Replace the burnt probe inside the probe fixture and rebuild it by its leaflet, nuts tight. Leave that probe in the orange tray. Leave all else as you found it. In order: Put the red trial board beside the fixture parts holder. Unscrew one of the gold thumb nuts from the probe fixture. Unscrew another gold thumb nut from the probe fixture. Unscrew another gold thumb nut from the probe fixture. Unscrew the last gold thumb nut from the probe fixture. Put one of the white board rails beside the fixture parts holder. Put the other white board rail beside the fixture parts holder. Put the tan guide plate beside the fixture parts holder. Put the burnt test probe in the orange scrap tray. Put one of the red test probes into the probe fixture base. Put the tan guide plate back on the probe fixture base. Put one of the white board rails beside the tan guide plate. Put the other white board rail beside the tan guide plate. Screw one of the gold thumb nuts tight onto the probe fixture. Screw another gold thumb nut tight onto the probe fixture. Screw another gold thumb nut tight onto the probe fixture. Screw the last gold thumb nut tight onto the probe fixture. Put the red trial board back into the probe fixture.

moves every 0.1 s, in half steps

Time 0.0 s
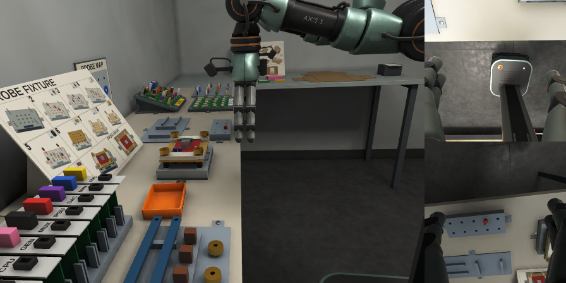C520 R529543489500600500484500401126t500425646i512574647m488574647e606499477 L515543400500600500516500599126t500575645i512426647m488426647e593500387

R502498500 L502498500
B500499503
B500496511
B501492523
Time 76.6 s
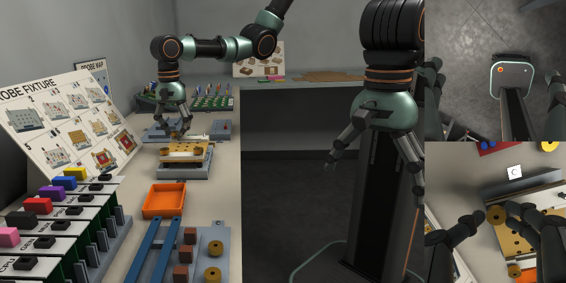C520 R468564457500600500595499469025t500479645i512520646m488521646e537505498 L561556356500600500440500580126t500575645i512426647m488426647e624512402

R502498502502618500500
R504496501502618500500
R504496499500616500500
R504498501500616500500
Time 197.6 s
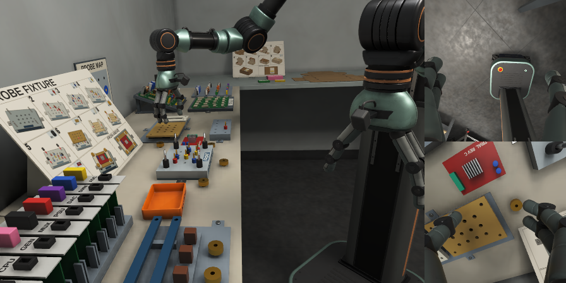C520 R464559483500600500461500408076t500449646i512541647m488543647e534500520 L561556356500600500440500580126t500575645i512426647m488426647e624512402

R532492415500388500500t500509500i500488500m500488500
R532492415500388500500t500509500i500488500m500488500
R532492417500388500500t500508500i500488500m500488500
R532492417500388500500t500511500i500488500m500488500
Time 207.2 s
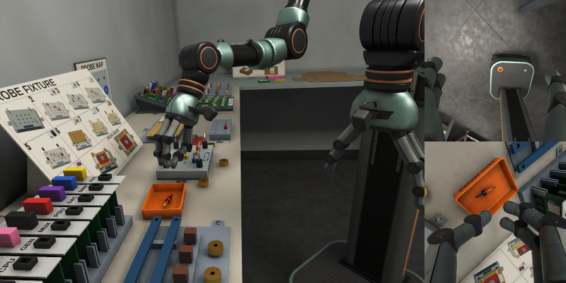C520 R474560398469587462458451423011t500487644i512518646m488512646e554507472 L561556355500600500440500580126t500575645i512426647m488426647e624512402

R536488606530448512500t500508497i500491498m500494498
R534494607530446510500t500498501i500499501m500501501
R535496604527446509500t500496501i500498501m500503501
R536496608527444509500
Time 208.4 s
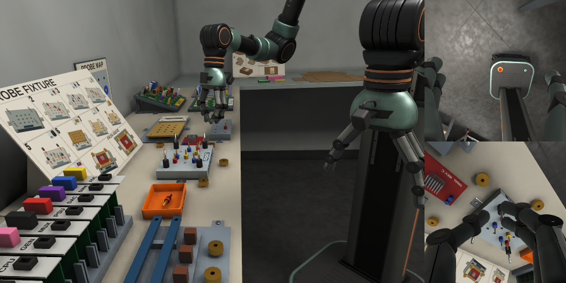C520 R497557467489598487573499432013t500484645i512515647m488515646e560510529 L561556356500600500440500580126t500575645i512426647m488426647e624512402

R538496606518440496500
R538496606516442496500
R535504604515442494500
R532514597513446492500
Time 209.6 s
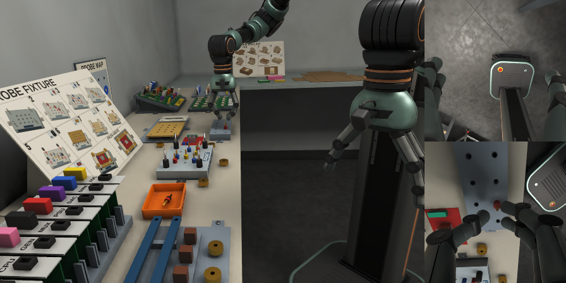C520 R508566500500600500599500490013t500484645i512514647m488515646e558488559 L561556356500600500440500580126t500575645i512426647m488426647e624512402

R500530500
R502526500
R502522500498500502500
R502520500
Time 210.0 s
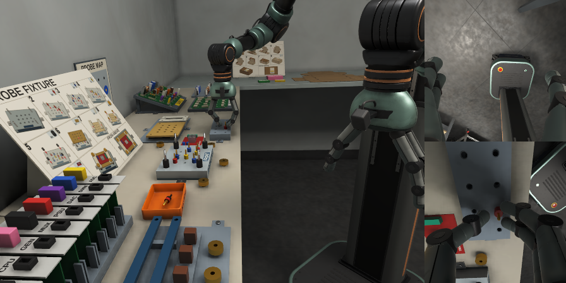C520 R507573500500600500599500490013t500484645i512514647m488515646e561493556 L561556356500600500440500580126t500575645i512426647m488426647e624512402

R502512500
R502504500
hold
R502500500
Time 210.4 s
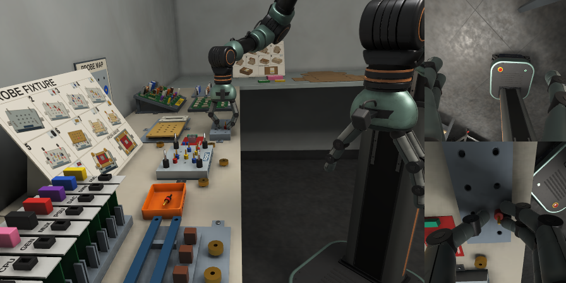C520 R507574500500600500599500490013t500484645i512514646m488515646e562495555 L561556356500600500440500580126t500575645i512426647m488426647e624512402

Rt500503500i500497500m500496500
Rt500504500i500496500
Rm500496500
Rt500504500i500496500m500496500
Rt500504500i500496500m500496500
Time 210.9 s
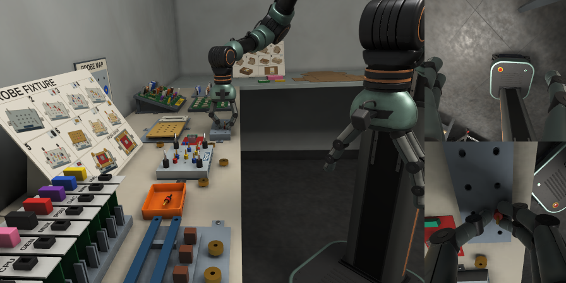C520 R507574500500600500599500490007t500488645i512511646m488511646e562495555 L561556356500600500440500580126t500575645i512426647m488426647e624512402

Rt500504500i500496500m500496500
Rt500499500i500501500m500500501
Rt500502499i500498499m500498499
Rt500506497i500496498m500496498
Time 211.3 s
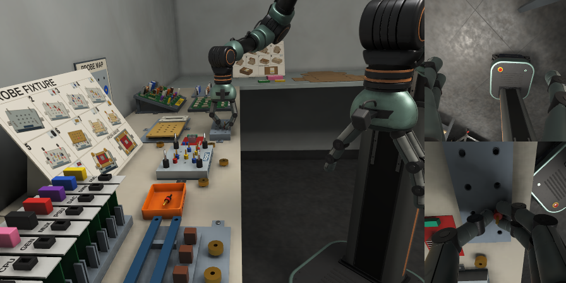C520 R507574500499600499599500490003t500489645i512510646m488509647e562495555 L561556356500600500440500580126t500575645i512426647m488426647e624512402

Rt500507497i500495498
R502498500t500507497i500495498m500495498
R502488500
R502478500
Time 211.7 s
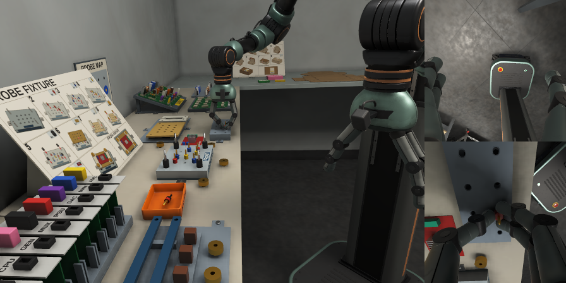C520 R507574500500600500599500490000t500491644i512509646m488508646e562494555 L561556356500600500440500580126t500575645i512426647m488426647e624512402

R502472502t500503499i500497499m500498499
R504470501
R504458499
R501444494
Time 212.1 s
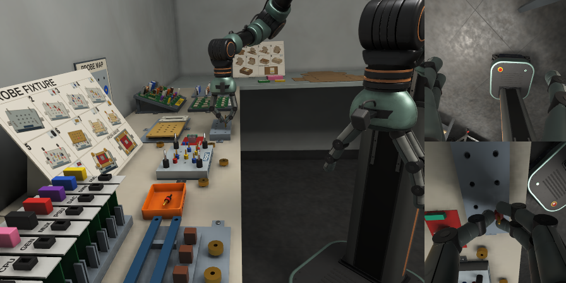C520 R507567500499600499599500490000t500491644i512509646m488508646e558488559 L561556356500600500440500580126t500575645i512426647m488426647e624512402

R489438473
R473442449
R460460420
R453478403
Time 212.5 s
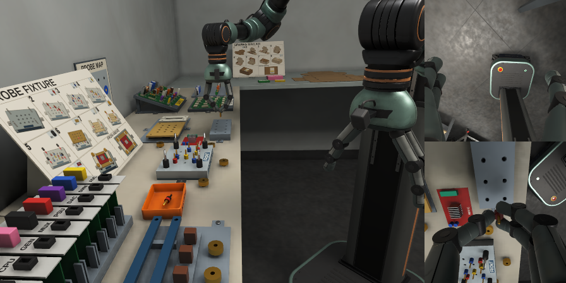C520 R502556491499600499599500490000t500491644i512509646m488508646e553494552 L561556356500600500440500580126t500575645i512426647m488426647e624512402

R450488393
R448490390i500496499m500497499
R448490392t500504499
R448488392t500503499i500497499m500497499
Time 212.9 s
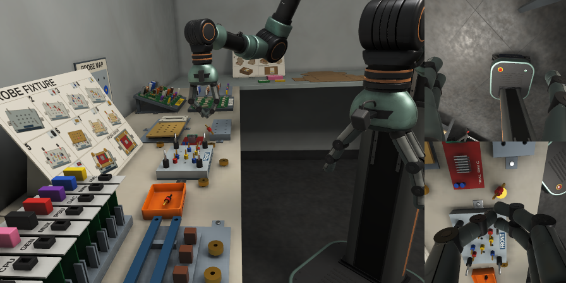C520 R492554470500600499599500490000t500494644i512506645m488506645e551510518 L561556355500600500440500580126t500575645i512426647m488426647e624512402

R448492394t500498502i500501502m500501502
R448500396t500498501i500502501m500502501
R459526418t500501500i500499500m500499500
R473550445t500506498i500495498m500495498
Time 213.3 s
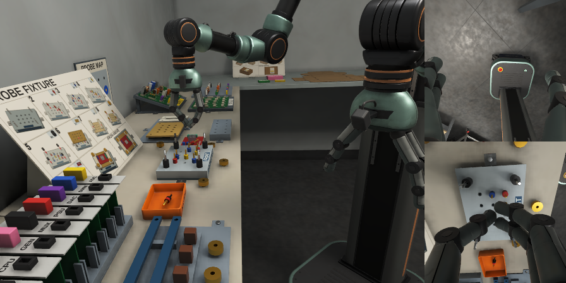C520 R479556446500600500599500490000t500493645i512507646m488506646e544508492 L561556355500600500440500580126t500575645i512426647m488426647e624512402

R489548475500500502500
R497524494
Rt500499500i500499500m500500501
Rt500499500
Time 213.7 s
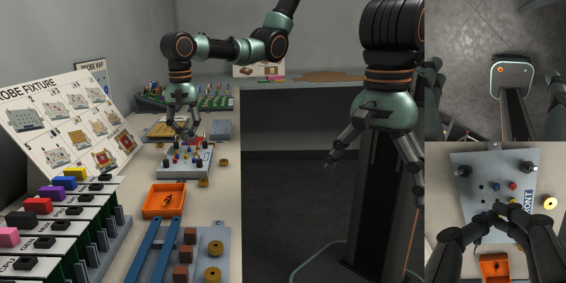C520 R478562443500600500600500490000t500495644i512505646m488505646e544507488 L561556356500600500440500580126t500575645i512426647m488426647e624512402

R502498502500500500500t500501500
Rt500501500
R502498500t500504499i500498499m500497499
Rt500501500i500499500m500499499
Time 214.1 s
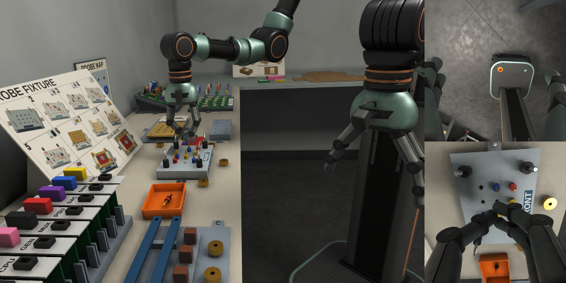C520 R478562443500600500600500490000t500495645i512505646m488505646e544507488 L561556355500600500440500580126t500575645i512426647m488426647e624512402

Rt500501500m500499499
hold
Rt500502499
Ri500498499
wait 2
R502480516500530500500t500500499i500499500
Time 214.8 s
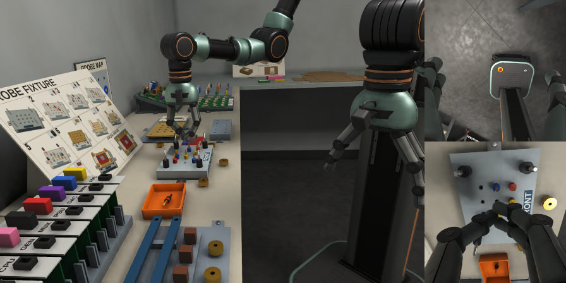C520 R478562443500600500599500488000t500495645i512505646m488505646e544507488 L561556356500600500440500580126t500575645i512426647m488426647e624512402

R502464532500562500500t500492501i500507501m500507501
R504470546500586500500t500482501i500517501m500517501
R504486550500600500500t500478501i500522500m500521500
R503496552500604500500m500517500
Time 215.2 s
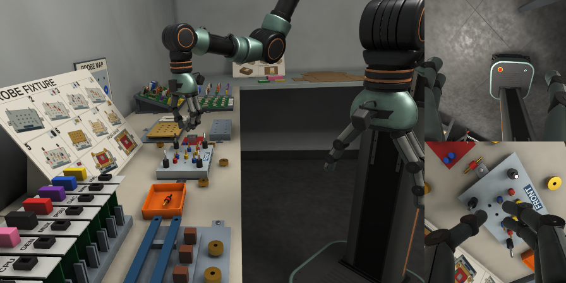C520 R478557451500600500578500437019t500481646i512517647m488517647e544508496 L561556356500600500440500580126t500575645i512426647m488426647e624512402

R503500552500606500500i500510500
R503502552500608500500
R503502552500606500500
R505504552500606500500
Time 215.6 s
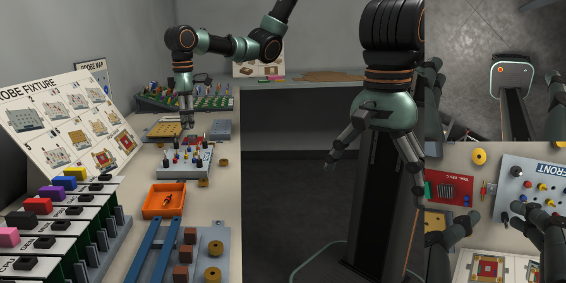C520 R478558462500600500511500401037t500472645i512526647m488527647e544508507 L561556356500600500440500580126t500575645i512426647m488426647e624512402

R504502550498606500500
R505502552498606500500
R505502552500604500500
R505506552500606500500
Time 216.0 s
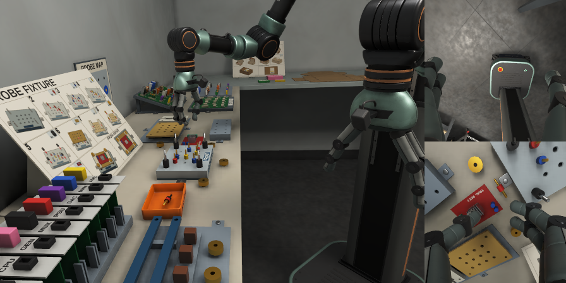C520 R478559475500600500431500427038t500472645i512527647m488527647e544507519 L561556356500600500440500580126t500575645i512426647m488426647e624512402

R502508550500606500500
R502514550500606500500
R504524550500602500500
R505540538500578500500
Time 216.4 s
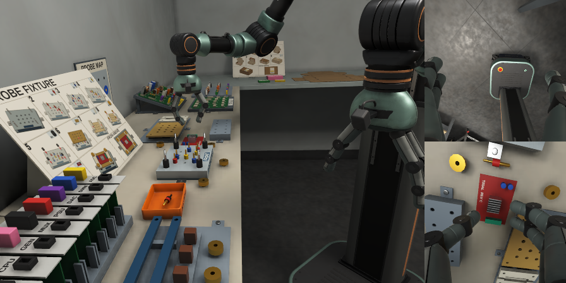C520 R479564485500600500400500493038t500472645i512527647m488527647e545504529 L561556356500600500440500580126t500575645i512426647m488426647e624512402

R503546524500550500500
R503530510500526500500
hold
hold
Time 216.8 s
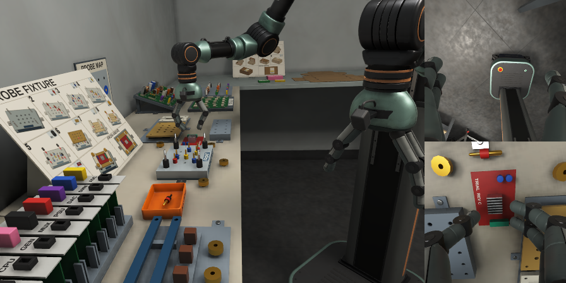C520 R479569487500600500400500510038t500472645i512527647m488527647e546504530 L561556356500600500440500580126t500575645i512426647m488426647e624512402

hold
hold
hold
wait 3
R502518498
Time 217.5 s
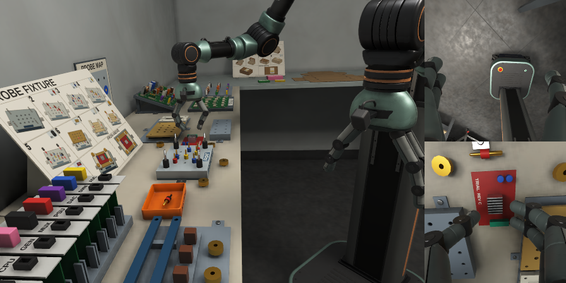C520 R479569487500600500400500509038t500472645i512527647m488527647e546504530 L561556356500600500440500580126t500575645i512426647m488426647e624512402

R504538498
R504542499
R502536500
R502520500
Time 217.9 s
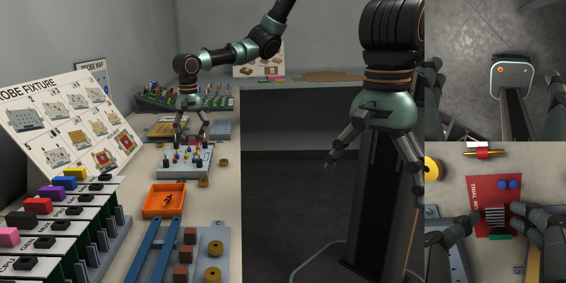C520 R479578487500600500400500509038t500472645i512527647m488527647e547506526 L561556356500600500440500580126t500575645i512426647m488426647e624512402

hold
hold
hold
Rt500505500i500495500m500495500
hold
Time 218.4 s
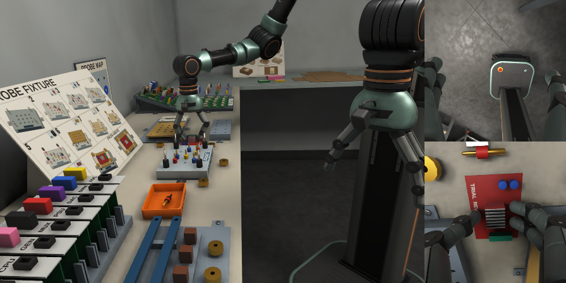C520 R479579487500600500400500509034t500474645i512525647m488525647e547506525 L561556356500600500440500580126t500575645i512426647m488426647e624512402

Ri500495500m500495500
Rt500505500i500495500m500495500
Rt500505500i500495500m500495500
Rt500505500i500495500m500495500
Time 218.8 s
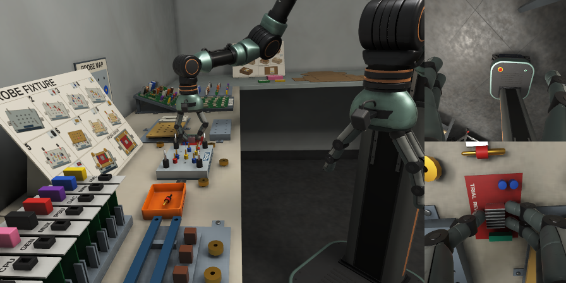C520 R479579487500600500400500509023t500480645i512519647m488519647e547506525 L561556356500600500440500580126t500575645i512426647m488426647e624512402

Rt500505500i500495500m500495500
Rt500501500i500499500m500499500
Rt500507497i500495498m500495498
Rt500513495i500490496m500491496
Rt500517493i500487495m500488495
Rt500515494
Rt500516494m500488496
hold
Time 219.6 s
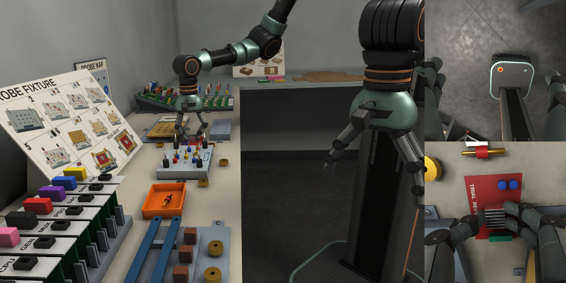C520 R479579487500600500400500509019t500482645i512518647m488518646e547506525 L561556356500600500440500580126t500575645i512426647m488426647e624512402

hold
R502482500
R503468506
R509464539
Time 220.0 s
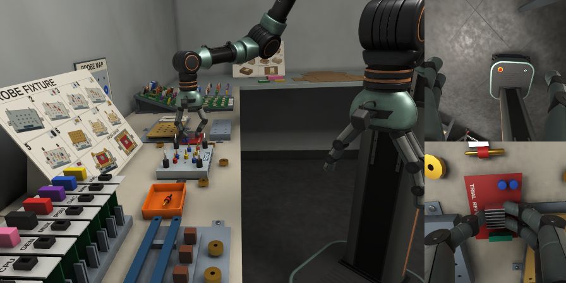C520 R479575488500600500400500509019t500482645i512518647m488518646e547506527 L561556356500600500440500580126t500575645i512426647m488426647e624512402

R513472573
R515494589
R514516579
R510522549
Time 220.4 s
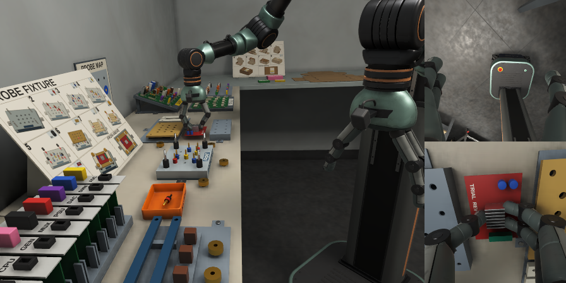C520 R482575505500600500400500509019t500482645i512518647m488518646e548498543 L561556356500600500440500580126t500575645i512426647m488426647e624512402

R504516516
R504514499
R503512496
R504506499
